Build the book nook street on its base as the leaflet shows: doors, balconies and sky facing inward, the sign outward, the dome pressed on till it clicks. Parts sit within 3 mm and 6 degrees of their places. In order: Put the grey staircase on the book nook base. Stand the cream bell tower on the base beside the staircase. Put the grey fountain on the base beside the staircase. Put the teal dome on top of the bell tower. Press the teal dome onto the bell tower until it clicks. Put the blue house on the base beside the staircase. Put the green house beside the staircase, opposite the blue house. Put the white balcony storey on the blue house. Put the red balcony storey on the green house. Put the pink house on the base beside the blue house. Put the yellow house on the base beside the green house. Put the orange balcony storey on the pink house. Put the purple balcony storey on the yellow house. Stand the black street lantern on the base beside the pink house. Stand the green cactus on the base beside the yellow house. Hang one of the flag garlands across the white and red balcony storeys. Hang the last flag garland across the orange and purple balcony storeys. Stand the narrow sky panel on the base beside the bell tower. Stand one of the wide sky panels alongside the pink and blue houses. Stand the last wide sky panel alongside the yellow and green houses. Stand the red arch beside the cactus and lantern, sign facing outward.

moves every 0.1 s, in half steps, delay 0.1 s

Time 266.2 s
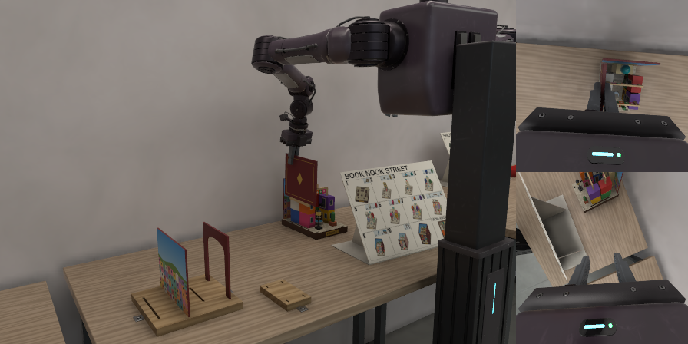C511 R630527668469595494480500598042e715462635 L531569648486596524586500551005e509474570

L499542494
L500542496
L500542496
L499538497
L499530497
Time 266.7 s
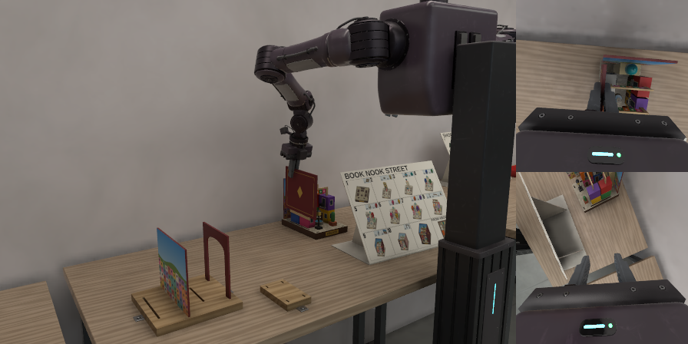C511 R630527668469595494480500598042e715462635 L531582648486596524586500551005e511481571

L500522496
L500510496
hold
hold
hold
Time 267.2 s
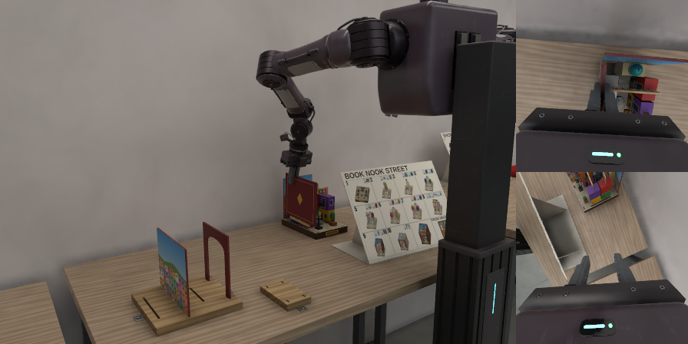C511 R630527668469595494480500598042e715462635 L531587648486596524586500551005e512484572

hold
hold
L498500496
L497500493
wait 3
L500498504
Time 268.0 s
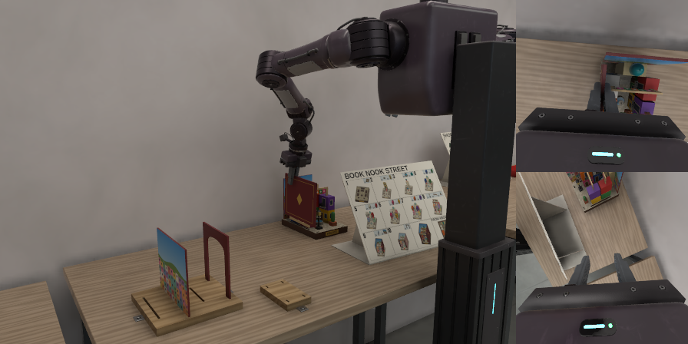C511 R630527668469595494480500598042e715462635 L531587647486596524586500551005e512484571

L498498511500498500500
L499504509
L499510502
hold
hold
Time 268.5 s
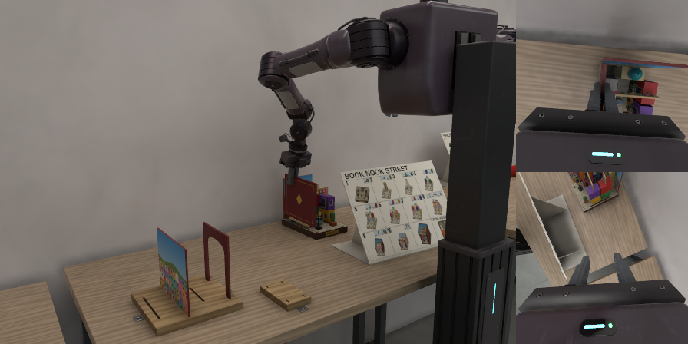C511 R630527668469595494480500598042e715462635 L531589649485596524585500552005e513485573

hold
hold
hold
L501498498500502500500
L501504498
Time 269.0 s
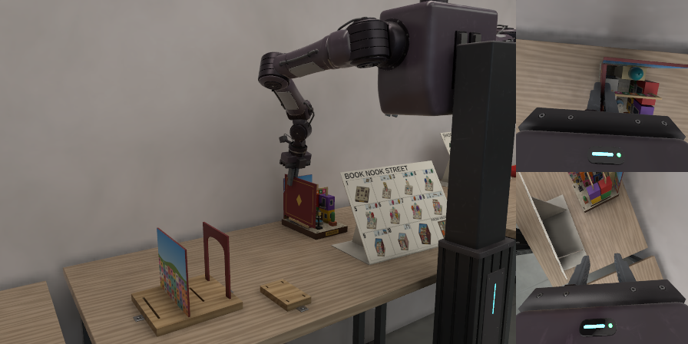C511 R630527668469595494480500598042e715462635 L531589649485596524586500552005e513485573

L500510496
L503508492
L502504489
L500506496497500498500
L496510502493500496500
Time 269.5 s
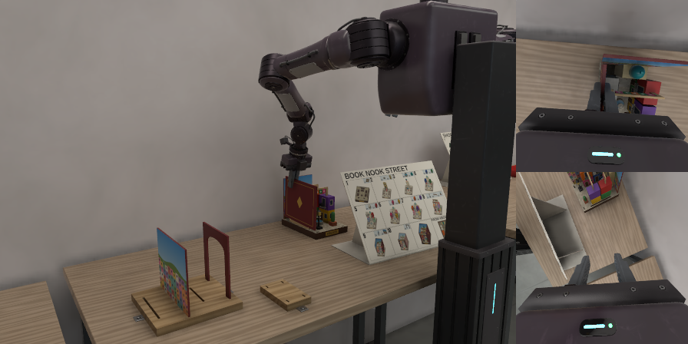C511 R630527668469595494480500598042e715462635 L531591649486596524586500551005e514487573

L496514502493500496500
L497514501
L498506499
hold
hold
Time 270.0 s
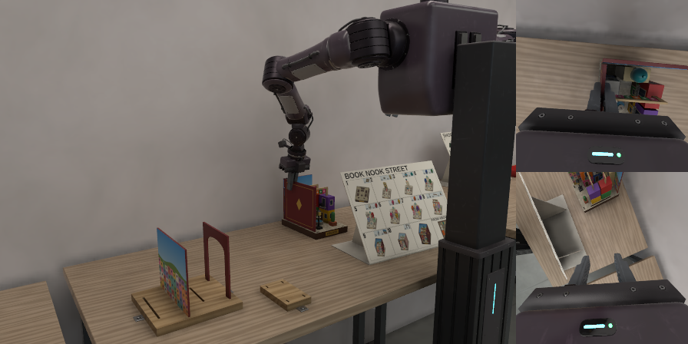C511 R630527668469595494480500598042e715462635 L530593650487597521586500552005e516488575

hold
L499504497500500500510
hold
hold
hold
hold
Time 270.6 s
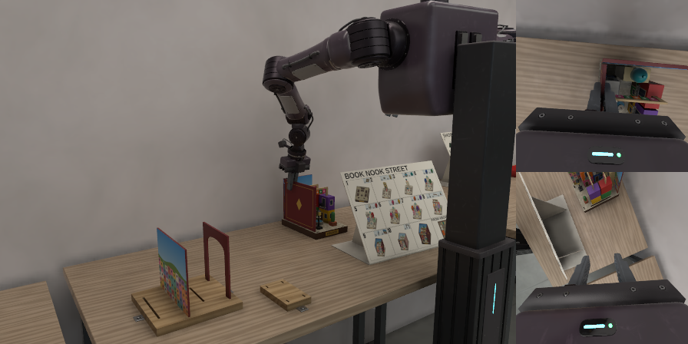C511 R630527668469595494480500598042e715462635 L531593650487597521586500552007e516488575

hold
L499494497
L499484497
L499474497
L498462496
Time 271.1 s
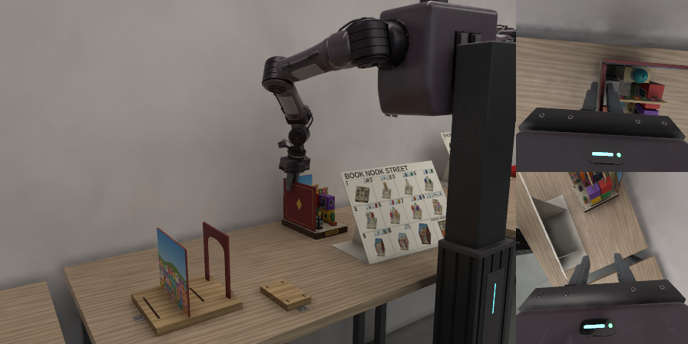C511 R630527668469595494480500598042e715462635 L530593650487597521586500551015e516488575

L497454493500500500517
L494452487
L486456473
L469468443
L452482414
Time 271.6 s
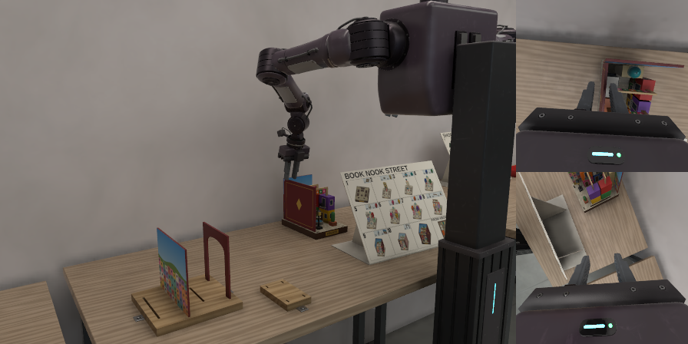C511 R630527668469595494480500598042e715462635 L529581648487597521586500551032e511481571

L441490395502500501500
L439494386e444482397
L437498385502500501500e455482394
L440500389e465486391
L441500387502500501500e475492381
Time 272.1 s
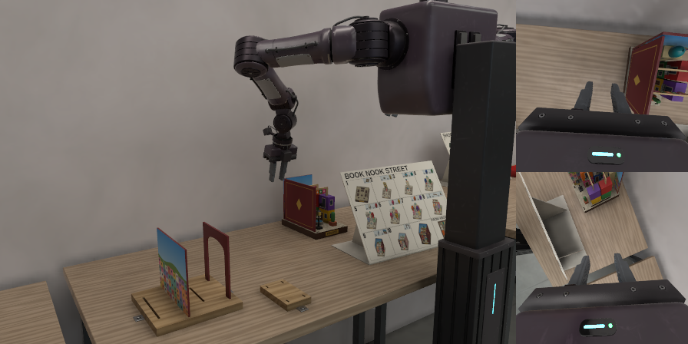C511 R629527667469595494480500598042e715462635 L513579620486596522586500552032e496476545

L438498388e486494376
L437500385502500501500e497492373
L437500385
L438500388502500501500
L438500388502500501500
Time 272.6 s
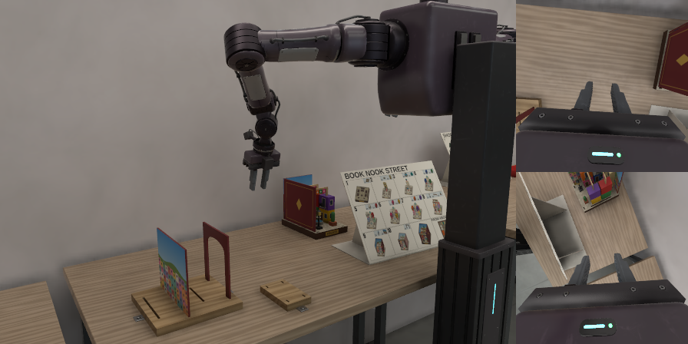C511 R629527668469595494480500598042e715462635 L496579590485596524586500551032e493474509

L439500386502498501500
L439498389503498502500
L439498389
L439500386502500501500
L439500386502500501500e556504436
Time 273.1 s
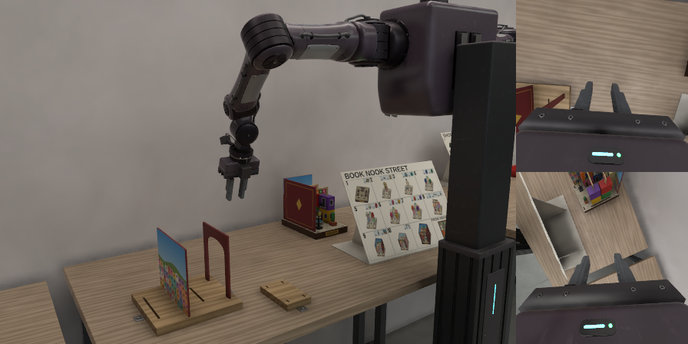C511 R629526667469595494480500598042e715462635 L479579559484595526585500552032e507475478

L439500389503500502500
L438498391
L439498386
L438498388501500503500e524500480
L439500389
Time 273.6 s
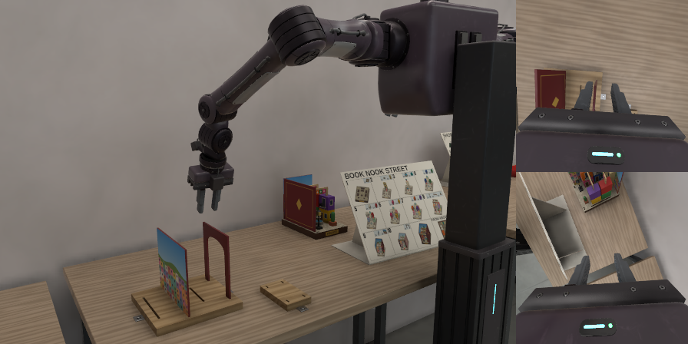C511 R629527667470595494480500598042e715462635 L462579528484595528585500552032e520474464

L444498394502498501500
L450498403
L461500424
L472502447e489506507
L486508473
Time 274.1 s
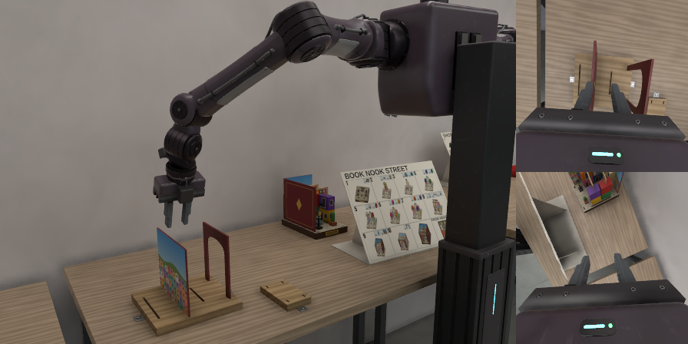C511 R629526667470595494480500598042e714462635 L446579500483594529585500552032e520473463

L498512492
L503508499
hold
hold
hold
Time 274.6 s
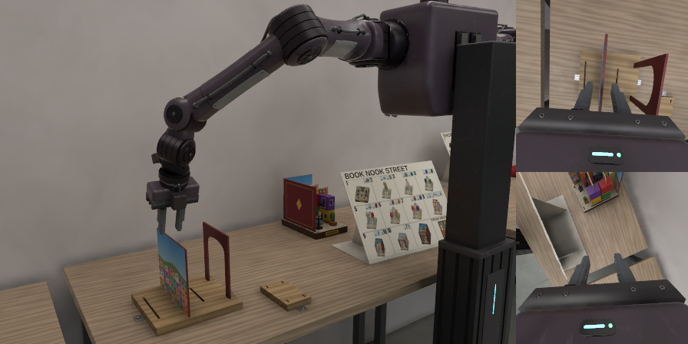C511 R629527667470595494480500598042e715462635 L445581498482594529585500553032e519474464

hold
L506498501
hold
L504498500
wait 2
L503522499502500501492
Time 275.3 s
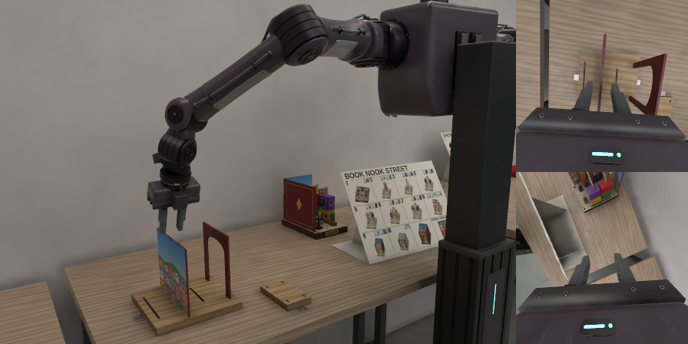C511 R629527667470595494480500598042e715462635 L445581498482594529585500553032e520474464

L503544499
L500546500
L501540498
L501532498
L504524498
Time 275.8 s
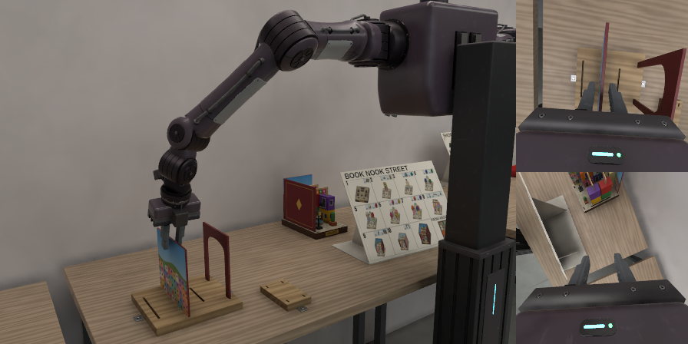C511 R629527667470595494480500598042e715462635 L445592498482594530585499552024e515476468

L504512498
hold
hold
L503498499500500500476
hold
hold
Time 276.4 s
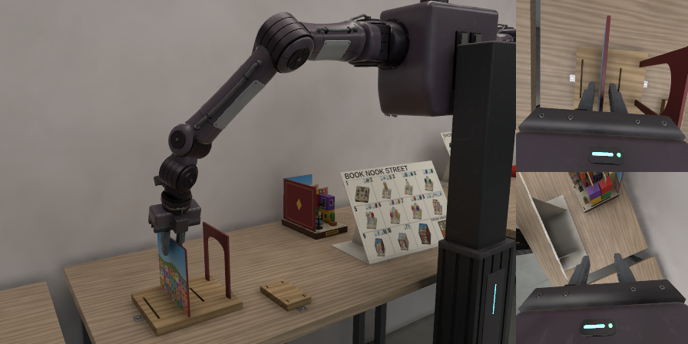C511 R629526667470595494480500598042e715462635 L445595498482594529585500553023e513477470

hold
hold
hold
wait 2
L503484499
L504470498499502502500
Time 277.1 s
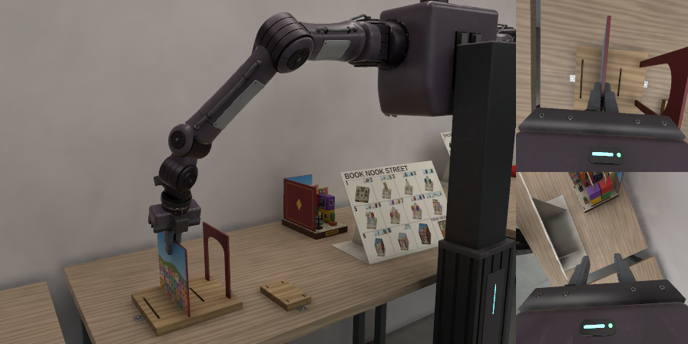C511 R629527667470595494480500598042e715462635 L445595498482594529585500553005e513477470

L506452499
L503432502500500500500
L499408506
L493390515e526482476
L485388528e515488488
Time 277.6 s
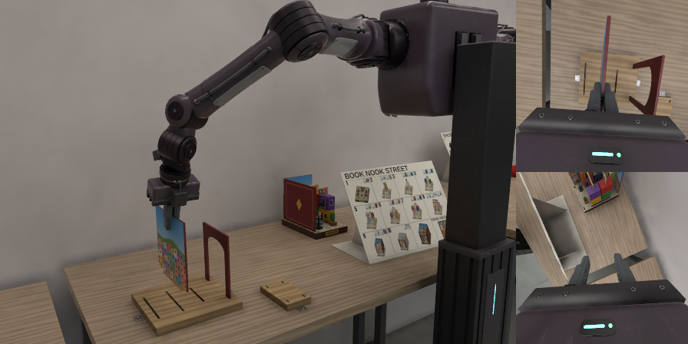C511 R629526667470595494480500598042e715462635 L445576499482594529585501552005e520472464

L474396545e493490507
L464422565e469494523
L457450584e451504540
L464472600502500501500e449510544
L481482606
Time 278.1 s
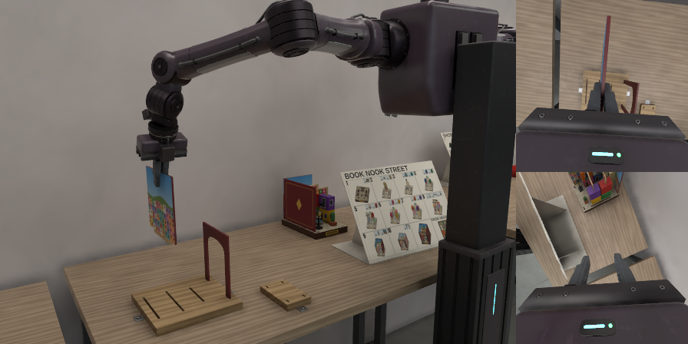C511 R629527667470595494480500598042e714462635 L436556516482594529585500552005e516470467

L509486610
L535486609
L554488607502500501500
L565488604
L572490599502502501500
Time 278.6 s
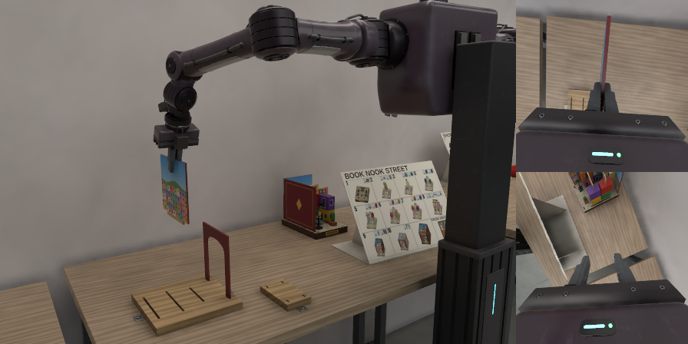C511 R629527667470595494480500598042e715462635 L442553546481594530585500552005e509471475

L577492595
L583494594
L586494589
L589492584503500499500
L592492583
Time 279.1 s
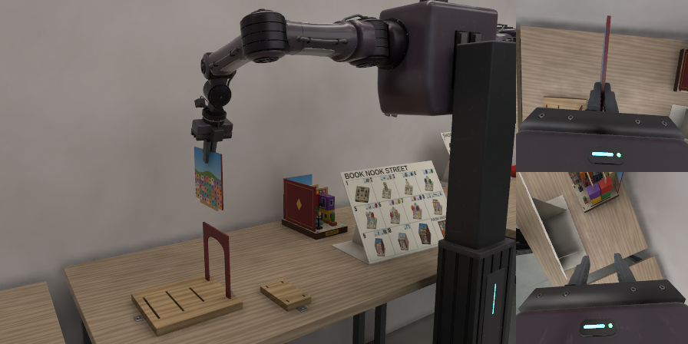C511 R629527667470595494480500598042e715462635 L463551572481593530586501552005e504472482

L593494582
L593494582
L594494580e466504580
L597494579e471502592
L596492576502502501500e478500599
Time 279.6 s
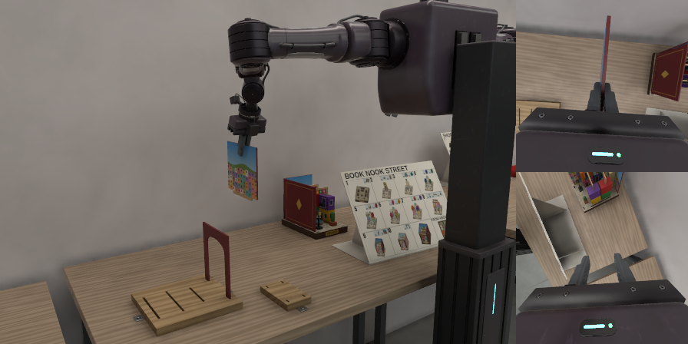C511 R629527668470595494480500598042e715462635 L489550595481593531586500552005e496474498

L598494573
L599492571
L599494571
L601496572e511486630
L601496572e525456634
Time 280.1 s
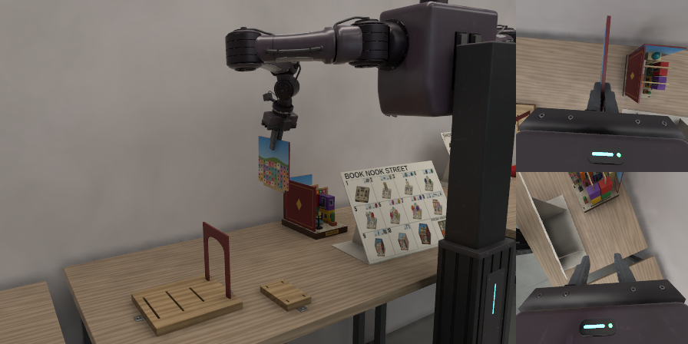C511 R629527668470595494480500598042e715462635 L516549616481593532586500551005e492474527

L600494570502500501500e541444634
L601494568e555448627
L601494568e565462616
L600492567e578466610
L601494565e586476601
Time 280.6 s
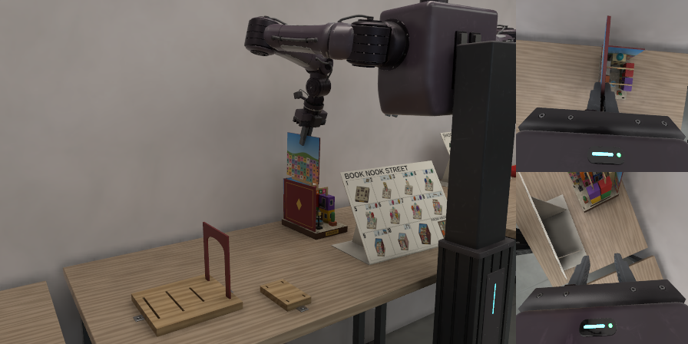C511 R630527668469595494480500598042e715462635 L543548636480593532586500551005e504462562

L597494563e585492586
L591496559
L580498550
L554512531
L528528515
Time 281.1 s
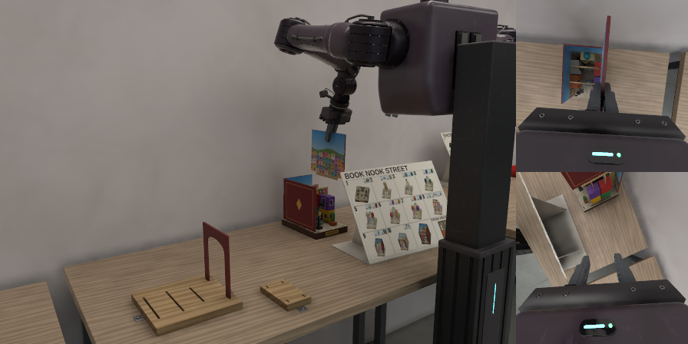C511 R630527668469595494480500598042e715462635 L568548653481593532586501551005e527460584

L510548504
L501564498
L497568498
L499564497
L500556496
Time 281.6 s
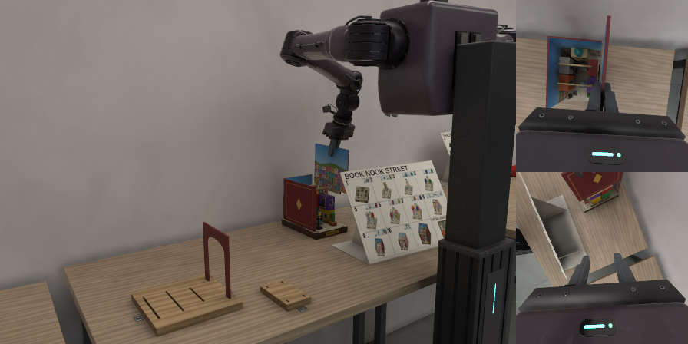C511 R629527668469595494480500598042e715462635 L570564655481593532586500551005e531468588

L500548496
L499544494
L500540496
L498540496
L499540497
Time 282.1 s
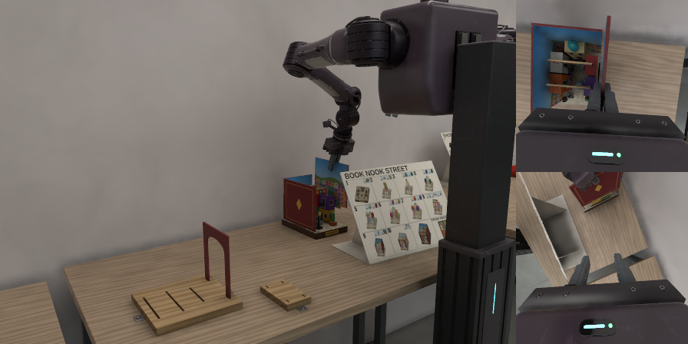C511 R630527668469595494480500598042e715462635 L570577654481593532586500551005e533476589

L499536497
L499532497
L500526496
L499520494
L499510497
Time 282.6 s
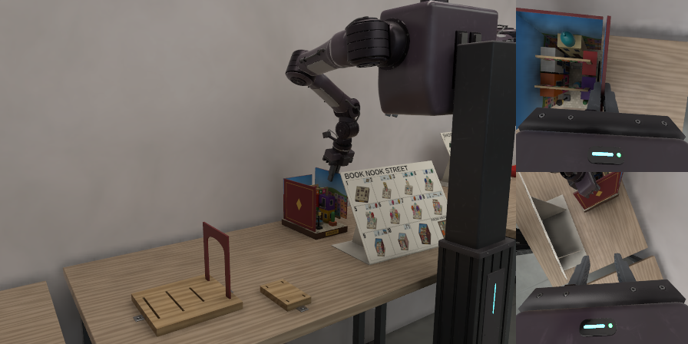C511 R630527668469595494480500598042e715462635 L570587654481593532586500551005e536483589

hold
hold
L500496496502500501500
hold
hold
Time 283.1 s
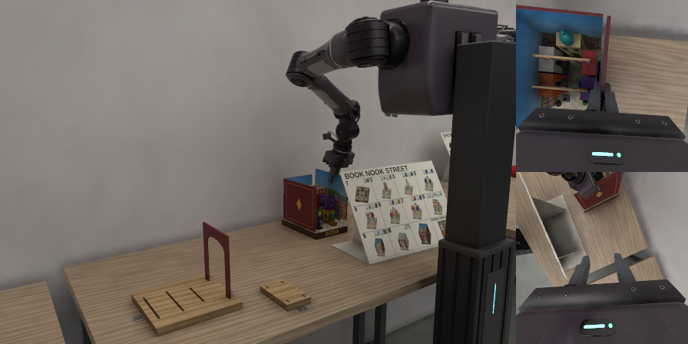C511 R630527668469595494480500598042e715462635 L570588654480592533586500551005e536484589

hold
hold
L498498496
L496498495
L496498495
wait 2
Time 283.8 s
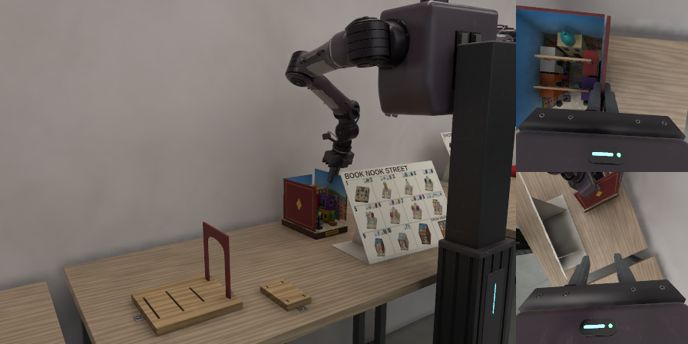C511 R630527668469595494480500598042e715462635 L569588654480592533586500551005e535483589

L489498498
L482498498
L487504499
L495510497
hold
hold
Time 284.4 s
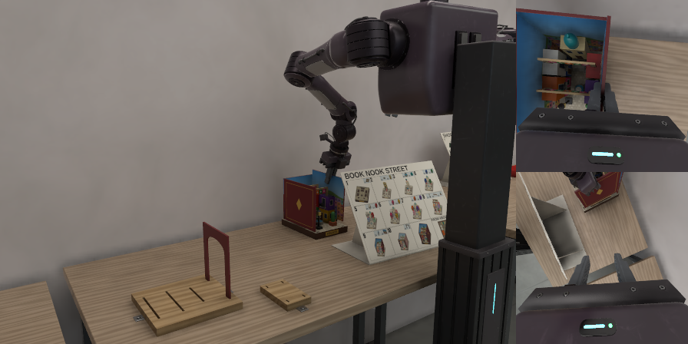C511 R629527668469595494480500598042e715462635 L567589654480592533586500551005e534484589

hold
hold
L498498499
L498498499500498500500
L499504497
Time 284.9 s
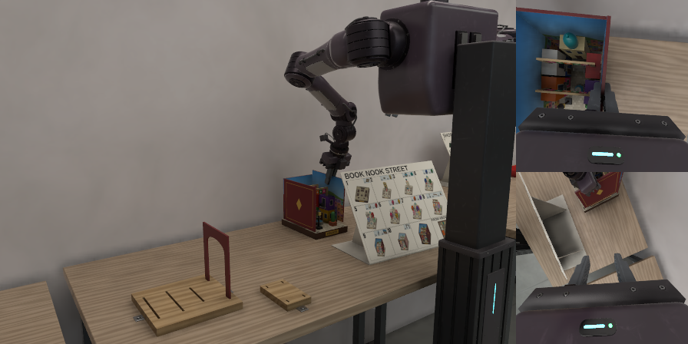C511 R630527668469595494480500598042e715462635 L567589655480592533586500551005e535484589

L500510496
L503508492
L505506489
L501510494496500495500
L498514499493500493500
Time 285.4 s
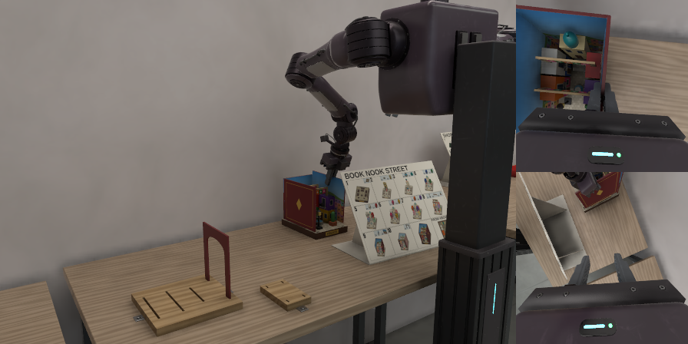C511 R630527668469595494480500598042e715462635 L567590655479592533585501552005e535485589

L498520499493500496500
L499524497497502498500
hold
hold
hold
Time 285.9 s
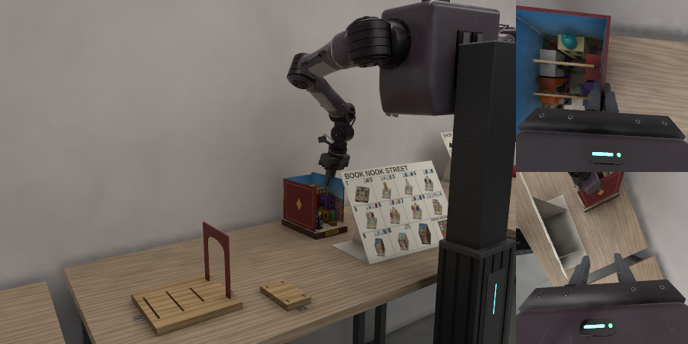C511 R630526667469595494480500598042e715462635 L566591656481594530585500552005e536486589

L500508493501500498500
L501496491503500499500
L504482490503500502500
L504470490503500502500
L503476492503500502500
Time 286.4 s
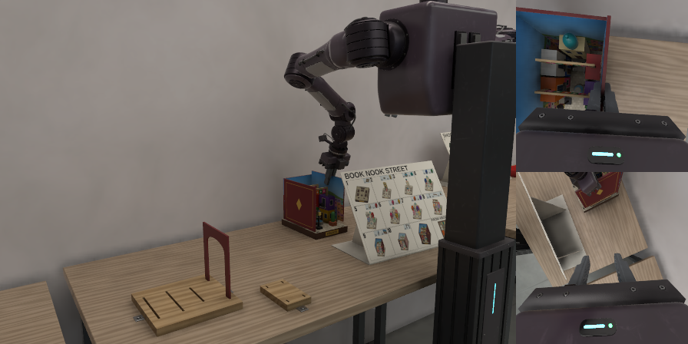C511 R629527668470595494480500598042e715462635 L567589655481593532585500552005e535485589

hold
L500504496
L498512499
hold
hold
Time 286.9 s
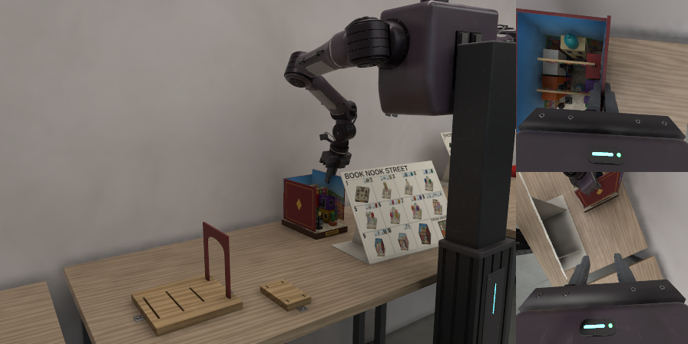C511 R630527668469595494480500598042e715462635 L567589655480593532585500552005e534484589

hold
hold
hold
L499502497
L497506498500502500500
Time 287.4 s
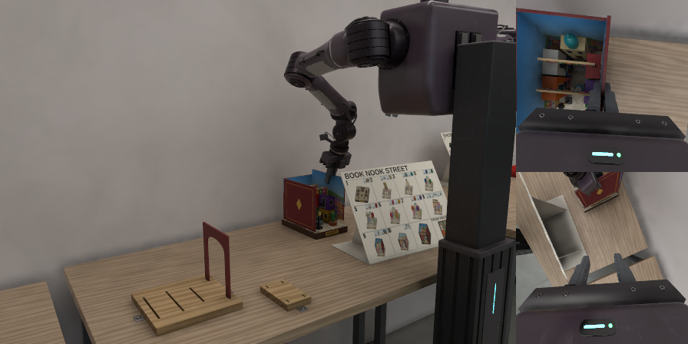C511 R630527668469595494480500598042e715462635 L567589655480592532585500552005e534484589

L497510498
L499512497
L503508492
L505506489
L503510492498500496500
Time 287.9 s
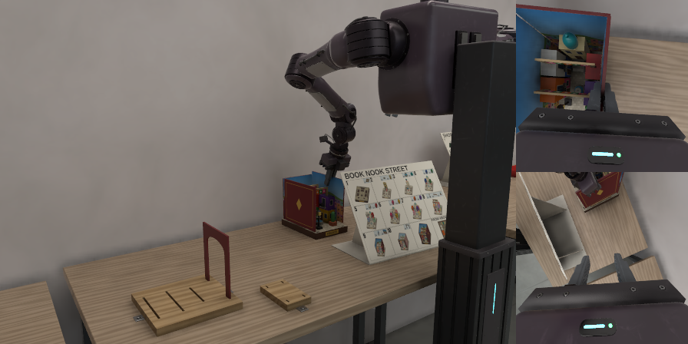C511 R630527668469595494480500598042e715462635 L567590655480592533586500551005e535485589

L499514497493500493500
L498520499492500495500
L499524497
L500524496
L499524494
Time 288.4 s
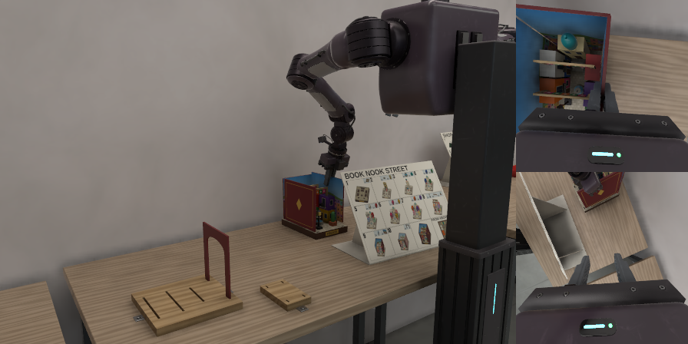C511 R630526667469595494480500598042e715462635 L566591656481594530586501551005e536486589

hold
hold
L500506493501500498500
L501492491503500499500
L503480492503500502500
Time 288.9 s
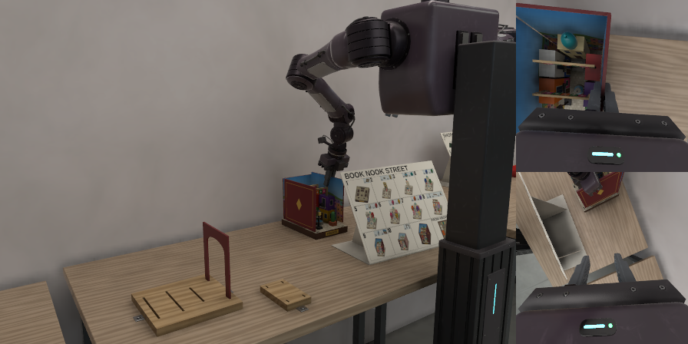C511 R630527668469595494480500598042e714462635 L566591656482594530586500551005e536486589

L503470492505500503500
L503476492
hold
L499504497
L498512499
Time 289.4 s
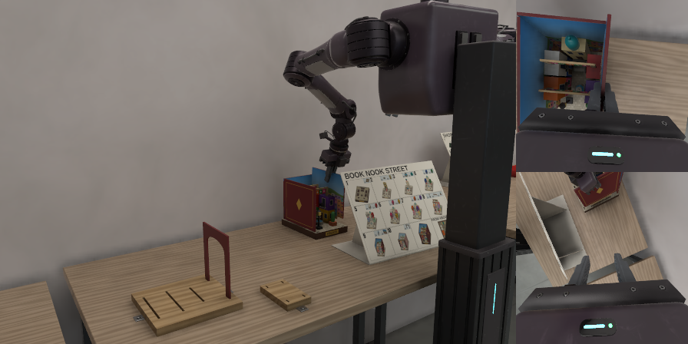C511 R630526667469595494480500598042e715462635 L567587655480593533586500551005e534483588

L499508497
hold
L500498496
hold
hold
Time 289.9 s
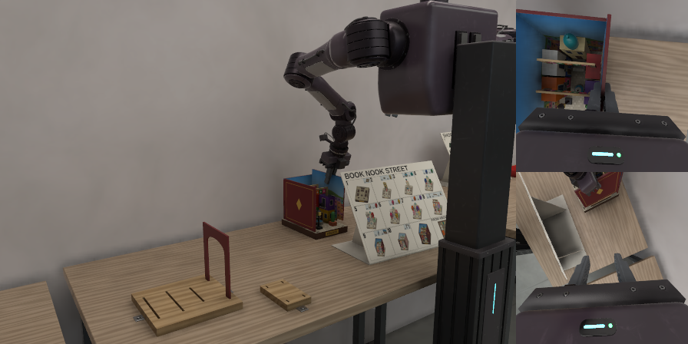C511 R630527668469595494480500598042e715462635 L567589655480593532586500551005e534485588

hold
hold
hold
R497512498499500502540
R496528500500500504540
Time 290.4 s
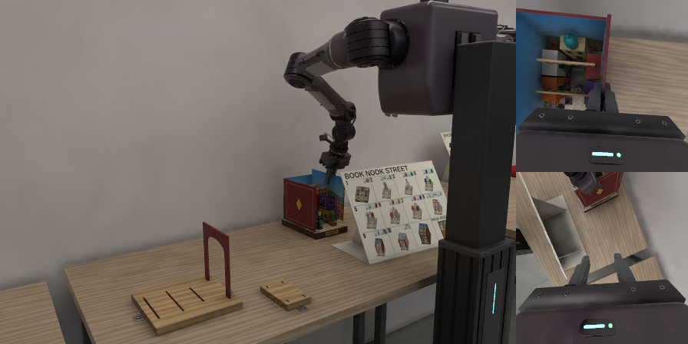C511 R629527668469595494480500598042e715462635 L567589655480593532586500551005e534485588

R491554504499498509540
R487576506498496515540
R484594507495496523540
R482604510494494529534
R480606509492494532500
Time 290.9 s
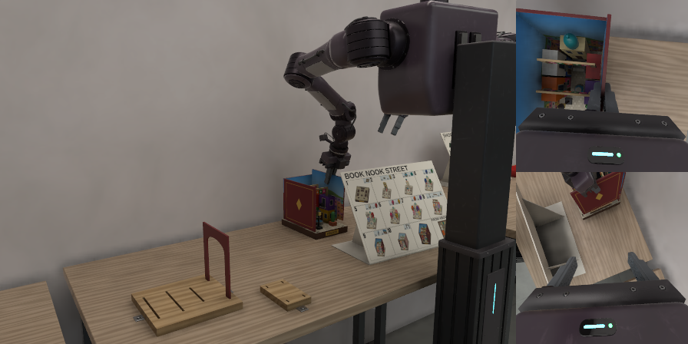C511 R626547670456589489477501597096e716467635 L567589655480593532586500551005e534485588

R480604509493494534500
R480602509493494534500e470538529
R483602508492494535500
R483604508492494532500
R483600508494494529500
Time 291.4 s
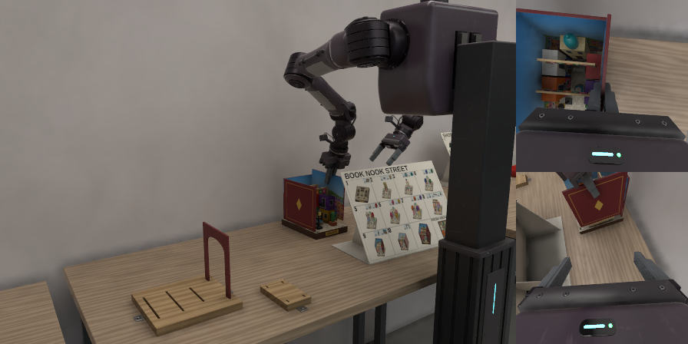C511 R621576674433571479471501596110e710476640 L567589655480593532586500551005e534485588

R485586505495496523500
R489570503497498517500
R493548500498500511500
R498528496499500506500
R499512497
